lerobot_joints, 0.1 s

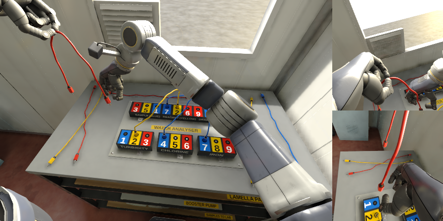R joints -19 86 -52 49 73 -82 12, 473 233 1040, -34 8 -94, 55 83 -13, 17, tips 17 24 106, 17 68 107, 6 44 74, -10 40 66, -21 39 60. L joints 66 89 -29 88 89 -93 30, 488 325 1242, 25 -46 -85, -97 -5 -25, 0, tips 18 -38 107, 19 -52 108, 7 -45 63, -10 -43 56, -22 -42 51. Torso joints 527. Base. Camera 113 10 1388, 68 6 -73, 9 -100 0
{"right_j1.pos": -18.8, "right_j2.pos": 85.6, "right_j3.pos": -52.0, "right_j4.pos": 48.8, "right_j5.pos": 73.4, "right_j6.pos": -82.5, "right_j7.pos": 12.4, "right_grip.pos": 17, "right_thumb_x.pos": 16.9, "right_thumb_y.pos": 24.2, "right_thumb_z.pos": 106.2, "right_index_x.pos": 17.1, "right_index_y.pos": 68.2, "right_index_z.pos": 107.3, "right_middle_x.pos": 6.1, "right_middle_y.pos": 43.6, "right_middle_z.pos": 74.2, "right_ring_x.pos": -9.8, "right_ring_y.pos": 40.1, "right_ring_z.pos": 66.0, "right_little_x.pos": -21.3, "right_little_y.pos": 39.3, "right_little_z.pos": 59.7, "left_j1.pos": 66.1, "left_j2.pos": 88.7, "left_j3.pos": -29.2, "left_j4.pos": 88.2, "left_j5.pos": 88.6, "left_j6.pos": -92.7, "left_j7.pos": 29.6, "left_grip.pos": 0, "left_thumb_x.pos": 17.5, "left_thumb_y.pos": -38.0, "left_thumb_z.pos": 107.1, "left_index_x.pos": 19.1, "left_index_y.pos": -52.3, "left_index_z.pos": 108.2, "left_middle_x.pos": 6.5, "left_middle_y.pos": -44.8, "left_middle_z.pos": 62.8, "left_ring_x.pos": -10.0, "left_ring_y.pos": -42.9, "left_ring_z.pos": 55.7, "left_little_x.pos": -21.8, "left_little_y.pos": -41.6, "left_little_z.pos": 50.9, "t1.pos": 526.9, "forward.pos": 0.0, "left.pos": 0.0, "turn_left.pos": 0.0}

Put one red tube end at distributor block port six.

{"right_j1.pos": -18.8, "right_j2.pos": 84.9, "right_j3.pos": -52.2, "right_j4.pos": 50.8, "right_j5.pos": 72.5, "right_j6.pos": -81.7, "right_j7.pos": 14.3, "right_grip.pos": 13, "right_thumb_x.pos": 16.9, "right_thumb_y.pos": 27.2, "right_thumb_z.pos": 106.2, "right_index_x.pos": 17.1, "right_index_y.pos": 63.2, "right_index_z.pos": 107.3, "right_middle_x.pos": 6.1, "right_middle_y.pos": 43.6, "right_middle_z.pos": 74.3, "right_ring_x.pos": -9.8, "right_ring_y.pos": 40.1, "right_ring_z.pos": 65.2, "right_little_x.pos": -21.1, "right_little_y.pos": 39.4, "right_little_z.pos": 59.7, "left_j1.pos": 66.1, "left_j2.pos": 88.7, "left_j3.pos": -29.2, "left_j4.pos": 88.2, "left_j5.pos": 88.6, "left_j6.pos": -92.7, "left_j7.pos": 29.6, "left_grip.pos": 0, "left_thumb_x.pos": 18.5, "left_thumb_y.pos": -45.6, "left_thumb_z.pos": 103.1, "left_index_x.pos": 20.7, "left_index_y.pos": -45.9, "left_index_z.pos": 104.3, "left_middle_x.pos": 6.5, "left_middle_y.pos": -44.6, "left_middle_z.pos": 63.1, "left_ring_x.pos": -10.1, "left_ring_y.pos": -43.1, "left_ring_z.pos": 55.4, "left_little_x.pos": -21.3, "left_little_y.pos": -41.3, "left_little_z.pos": 51.2, "t1.pos": 526.9, "forward.pos": -0.1, "left.pos": -0.2, "turn_left.pos": 0.0}
